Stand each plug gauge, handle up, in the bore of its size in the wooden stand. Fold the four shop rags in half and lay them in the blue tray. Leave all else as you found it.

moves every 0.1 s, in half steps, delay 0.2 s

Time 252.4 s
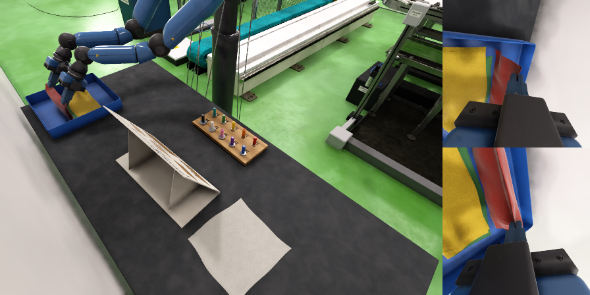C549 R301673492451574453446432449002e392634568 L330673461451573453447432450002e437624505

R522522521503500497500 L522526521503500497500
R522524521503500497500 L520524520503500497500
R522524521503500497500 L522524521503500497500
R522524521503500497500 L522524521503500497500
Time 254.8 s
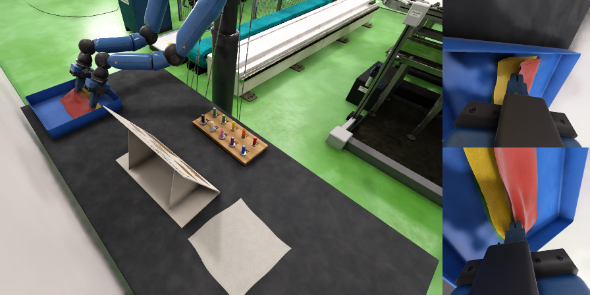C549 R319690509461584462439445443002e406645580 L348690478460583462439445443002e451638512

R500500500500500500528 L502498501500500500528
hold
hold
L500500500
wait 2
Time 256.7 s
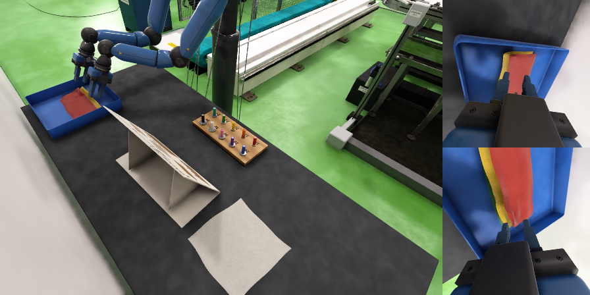C549 R325677515461584462439445443030e410648583 L355677484460583462439445443030e456641514

R512474513 L514472514
R508484507 L508482507
R503492503
hold
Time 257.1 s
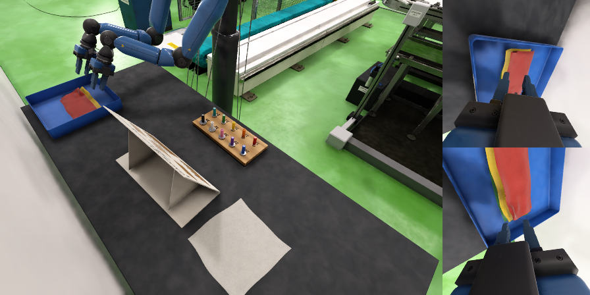C549 R329670518461584462439445443030e412649585 L358670487460583462439445443030e458643516

L500500500
hold
R502498501 L502498501
R506498502500504500500 L506498500499502497500
R510498501499508497500 L511498500498506495500
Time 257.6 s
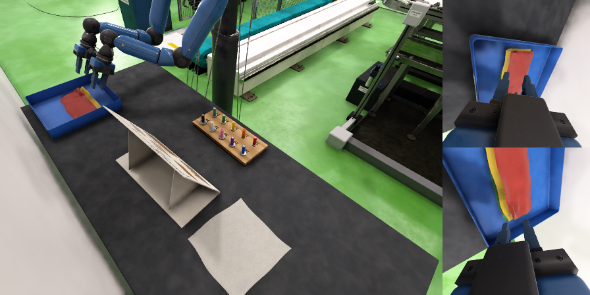C549 R329670519461584462439446443030e412649585 L358670488460583462439445443030e458643516

R518496502494512492500 L522496499496514494500
R528496504493520489503 L533496497493520491503
R537496505491526488500 L544496497490524486500
R540494506490528488504 L547494498490528486504
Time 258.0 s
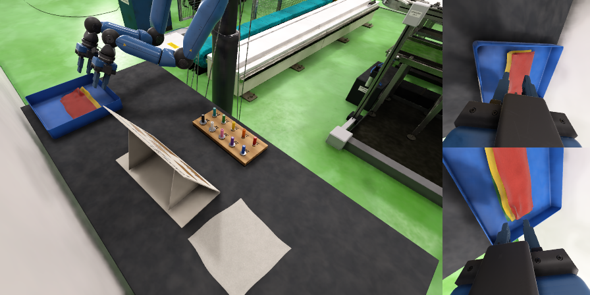C549 R332669519461585463432447449030e413650586 L362669487461584463433446449030e460644516

R540494506488528485500 L547496498490530486500
R541494504488528485504 L548496496490528486500
R540494506490530486500 L548494496489528483500
R540496506491530484500 L548494496489530483503
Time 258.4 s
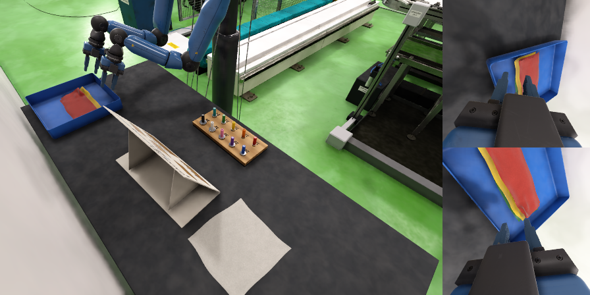C549 R339668520462585464420450467034e418651587 L371668487462585465420450467034e467648515

R539496503490528486500 L547496498490530486500
R541496504490528486500 L547496498490528486500
R544498503490530486500 L546498495490528486500
R542498502490530486503 L546498495490530486500
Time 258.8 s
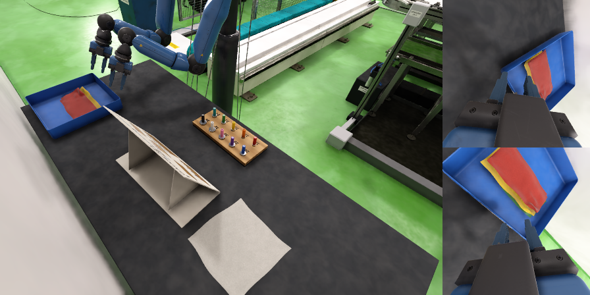C549 R349667522464587467409459493036e422653589 L383667486464587466409459493037e475650515

R542498500490530488500 L546500495490530486500
R543500498490530488504 L544500495490530488503
R545502499490530488500 L545502493490530488500
R545502499491530488503 L545502493490530488504
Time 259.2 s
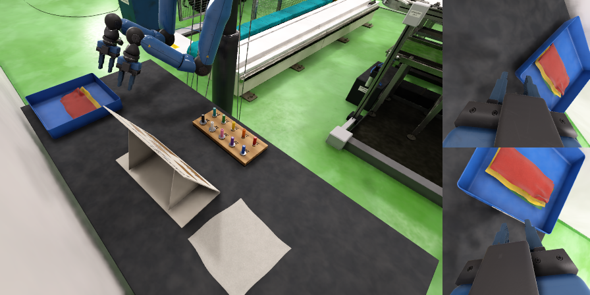C549 R359667522465588468407469518036e427654592 L393667485465588468406469518037e482653516

R545502499492530487500 L544500495491530488500
R543502498490530486500 L544500495491530488500
R544500497490530488500 L545502493490530488500
R546500497491532488500 L544502495490530488500
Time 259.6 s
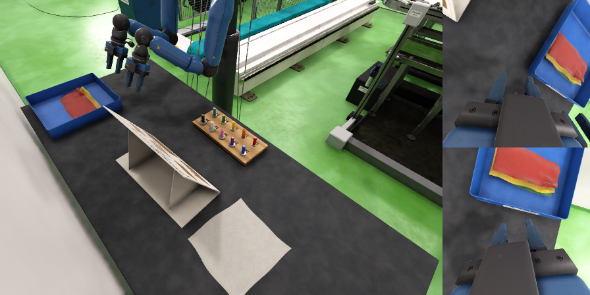C549 R369667522466589470411480541041e431655594 L403667484465589470411480541041e490654516

R545502499491532488500 L544502495490530486500
R543502498490530488503 L544502495492530487503
R539502499491526488500 L540502495491526488500
R534502499493522489500 L534502495493522491500
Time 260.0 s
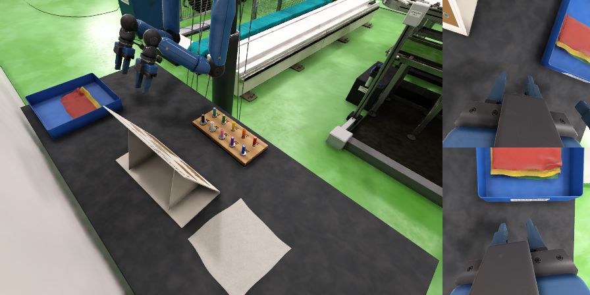C549 R378667521466590472421490560041e434655597 L412667483467590471421490560041e498655518

R524500498494516492500 L525502496494516494500
R513500498497510497500 L514500497497510497500
R506500500 L506500500
hold
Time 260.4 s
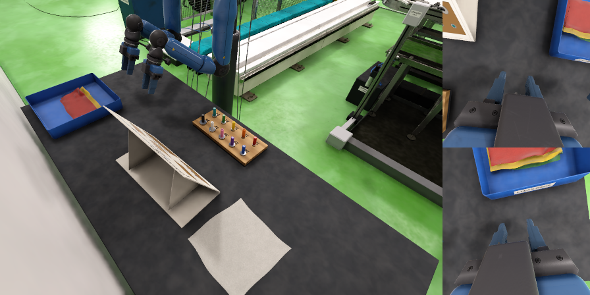C549 R385668521468591472433499574044e436655598 L420668482468590471433500574044e504656519

hold
hold
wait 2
B500502500
B499505500
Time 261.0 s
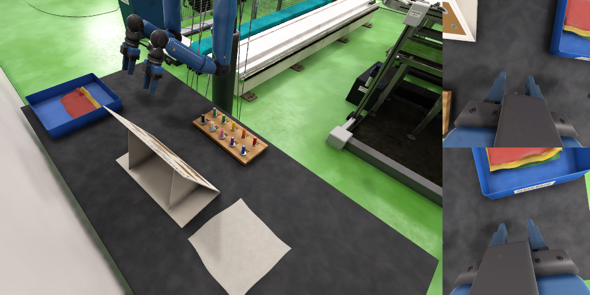C549 R386668521468591472434499575044e436655599 L421668482468590472433500574044e505656519

B499509500
B499513501
B498517501
B498520501
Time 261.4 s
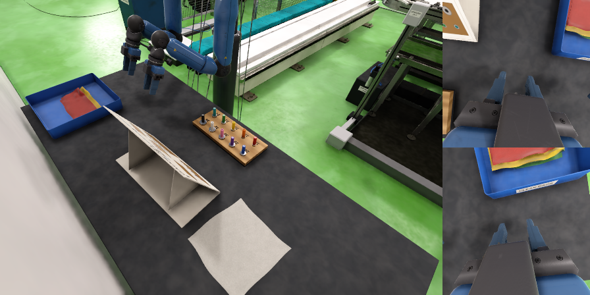C549 R387668520468591472434500575044e437655597 L422668481468590472433500574044e506656518

B498523501
B497526501
B496529500
B496533501
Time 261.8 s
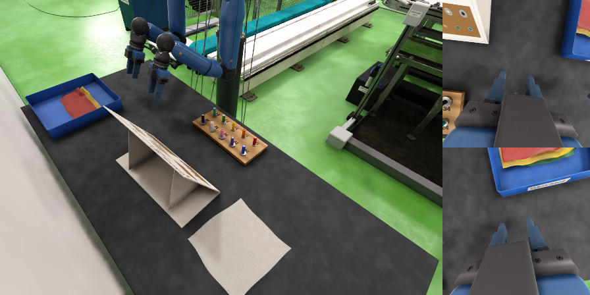C549 R394668512468591472433499574044e443655591 L429668473468590472433500574044e512656511

B496536501
B496539501
B496542501
L501500498 B496544502
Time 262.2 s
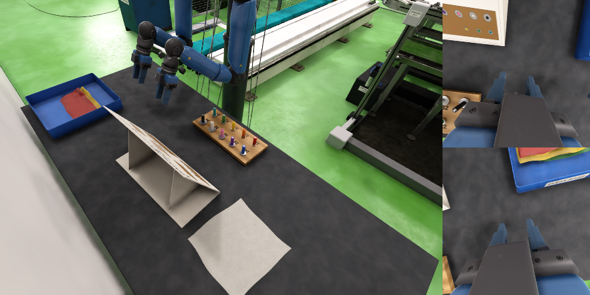C549 R405668501468591472433499574044e453655580 L440668462468590471433500574044e522656501

B495546502
B494548502
B494551501
B495553501
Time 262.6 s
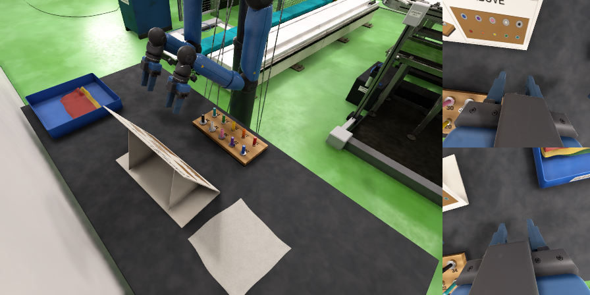C549 R419668486468591472433499574044e467655566 L454668447469590471432500574044e536656487

B494554502
B494555502
B494556502
B494557502
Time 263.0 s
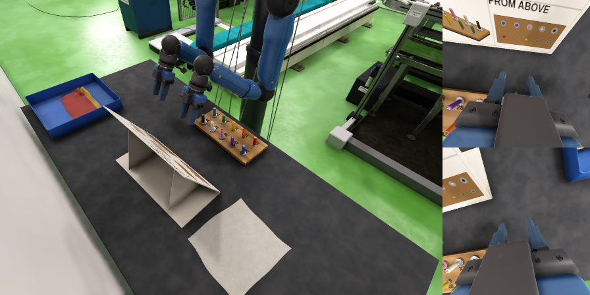C549 R436668468469591472432499574044e483655549 L472668429469590471432500573044e553656470

B493558502
B494559502
B494559502
B494559502
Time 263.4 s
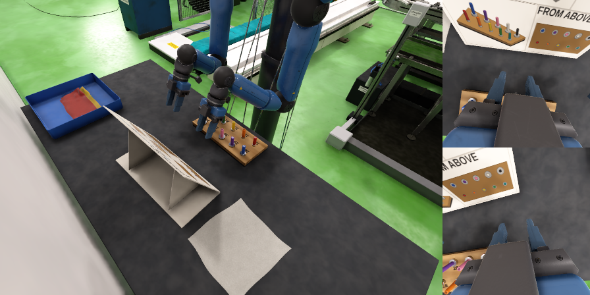C549 R455668449469591472432499573044e501655530 L490668411469590471432500573044e571656452

B493559502
B493558502
B494557502
B494557502
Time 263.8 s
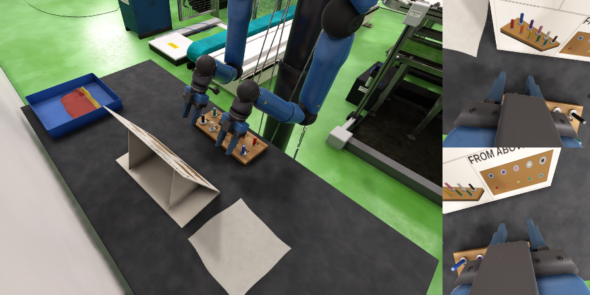C549 R472668432469591471431499573044e519655511 L507668393469590471431500573044e590656434

B494556502
B494554502
B494552501
B494551501
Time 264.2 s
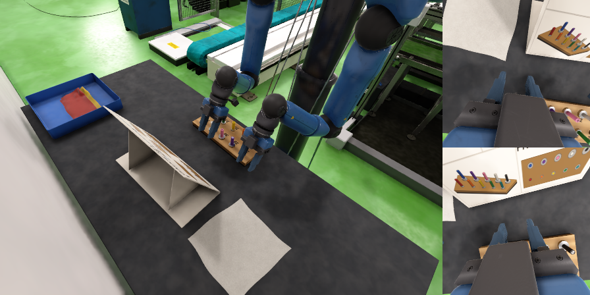C549 R490668413469591471431499572044e538655493 L526668375469590471431500572044e609656416

B495550502
B495547502
B495544501
B496542501
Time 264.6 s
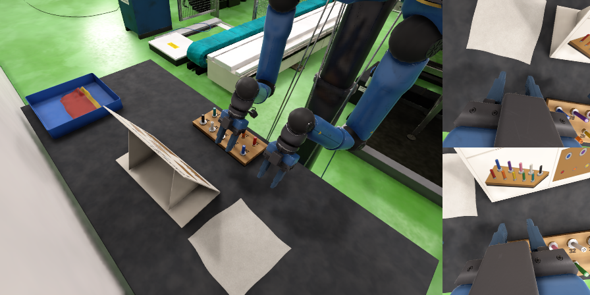C549 R509668395469591471431499572044e554655476 L545668357469590470430500572044e626656400

B496540502
B496537501
B496533501
B497530501
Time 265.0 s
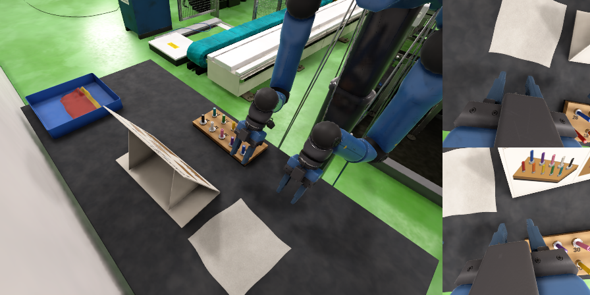C549 R523668381469591471430499572044e568655463 L559668344469590470430500571044e640656387

B497527501
B497524501
B498521501
B499517500
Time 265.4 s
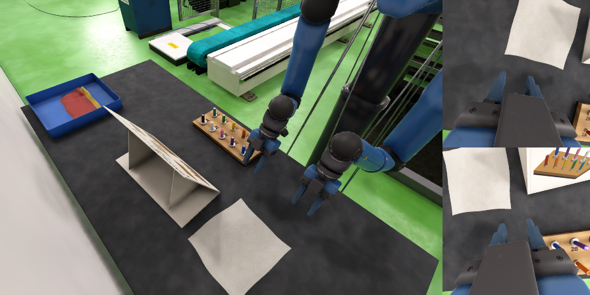C549 R532668372469591471430499572044e577655453 L569668334469590470430500571044e650656377

B499513500
B498510501
B499506500
hold
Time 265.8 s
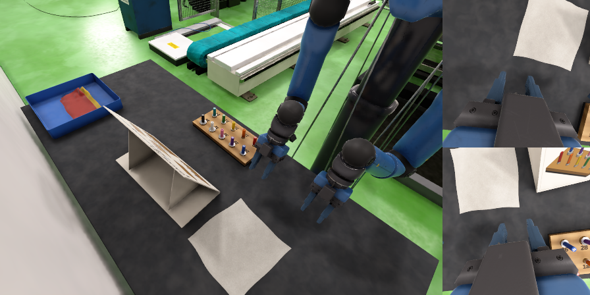C549 R537668367469591471430499571044e583655448 L574668329469590470430500571044e656656372

hold
hold
R496500499501504498500 L496500499501504498500
R496500494499508497500 L496500494499508497500
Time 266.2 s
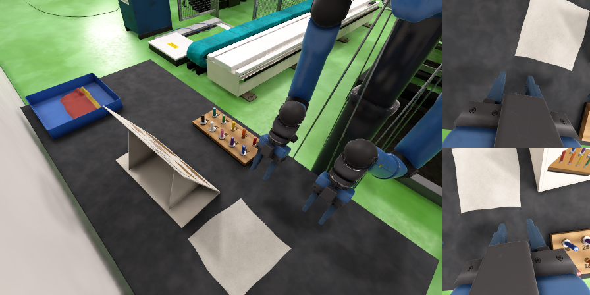C549 R538668367469591471430499571044e584655447 L575668329469590470430500571044e657656371

R491502488498514495500 L490502488498514495500
R486502485496520492500 L485504484496520492500
R483504483497524490500 L479504482497526490500
R480506480495528490500 L475506480498528489500
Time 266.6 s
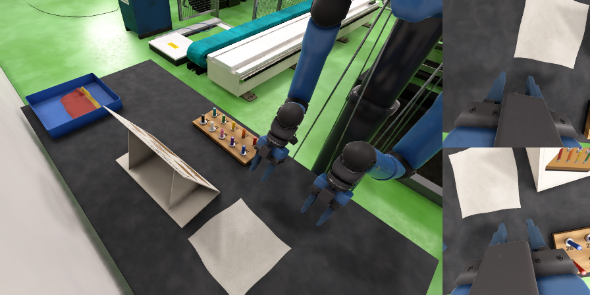C549 R536668365470591472436502577044e583655445 L573668327470591472436503577044e655655370

R478506479496530488500 L476504479496530488500
R480504480496530488500 L478504477496530488500
R481504481496530488500 L478504477496530488500
R481504481496530488500 L476504479495530490500
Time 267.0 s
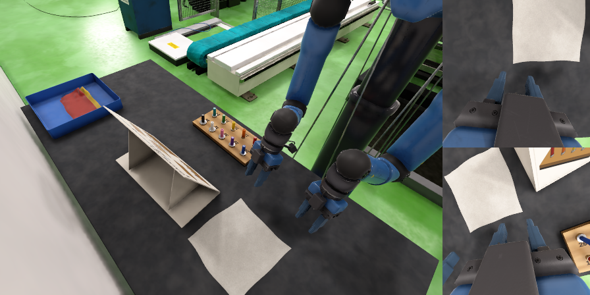C549 R532669361472593476452509588044e580654438 L568669323472593475452509588044e648655366

R480504480495530490500 L476504479495530490500
R478504477495530490500 L476504479496530488500
R480504478496530488500 L476504479496530488500
R480504480496530488500 L478506479496530488500
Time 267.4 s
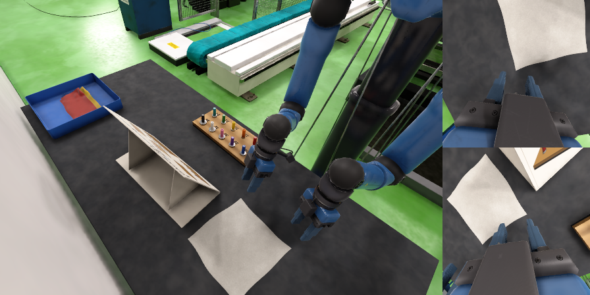C549 R527671356475595479478515596044e576652432 L562670318475595479478516596044e640654362

R480506480497530490500 L478506479498530489500
R480508480497530490500 L475508480497530490500
R480510480500530489500 L472510484499530491500
R480512480501530490500 L471512485501530490500
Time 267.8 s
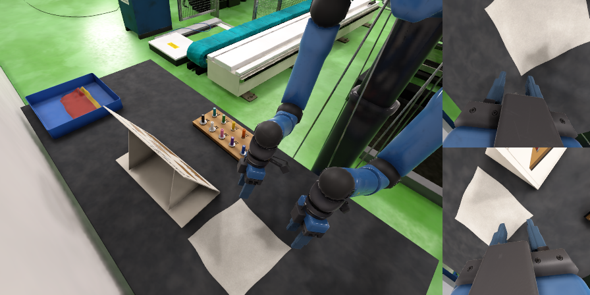C549 R523672351479596482503519598044e571650425 L557672313479596482503519598044e633651358

R480516480501532490500 L471514485501530490500
R478516479501532490500 L471516485501532490500
R478514479501530492500 L473516486501532490500
R479514482501530492500 L473514486501530492500
